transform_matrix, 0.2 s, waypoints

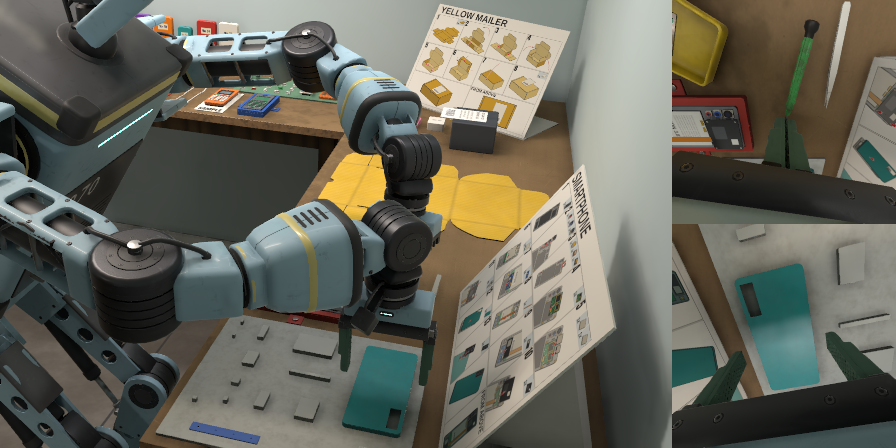R 636 -183 44, 1 0 -100, -100 -1 -1, 98. L 617 28 52, 0 -12 -99, 97 -23 2, 1. Base. Camera 728 -940 676, -19 86 -48, 97 24 4
right matrix: 0.011 -1.000 0.009 0.636 -1.000 -0.011 0.004 -0.183 -0.003 -0.009 -1.000 0.044; gripper: 0.098
left matrix: 0.227 0.974 -0.003 0.617 0.967 -0.226 -0.119 0.028 -0.117 0.024 -0.993 0.052; gripper: 0.001
base: 0.000 0.000 0.000

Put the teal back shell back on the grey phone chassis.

right matrix: 0.011 -1.000 0.009 0.636 -1.000 -0.011 0.004 -0.183 -0.004 -0.009 -1.000 0.045
left matrix: -0.085 0.996 0.004 0.626 0.995 0.085 -0.047 0.029 -0.047 0.000 -0.999 0.044; gripper: 0.000
